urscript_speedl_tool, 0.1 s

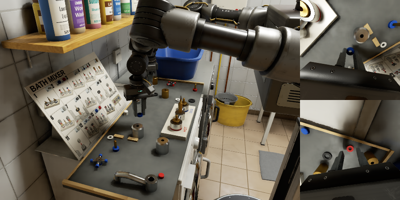R -6 508 1172, 0 100 0, -21 0 98, 38. L -46 470 781, 0 100 0, -94 0 -33, 22. Base. Camera 1407, 0 47 88, 100 1 0

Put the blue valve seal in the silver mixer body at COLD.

speedl(in_tool([0.002, -0.001, 0.004, 0.00, 0.00, 0.00]), a=5) # right
rq_move(166) # right
speedl(in_tool([-0.046, -0.232, 0.002, -0.03, -0.01, -0.01]), a=5) # left
rq_move(222) # left
set_base([0.000, 0.000, 0.00])
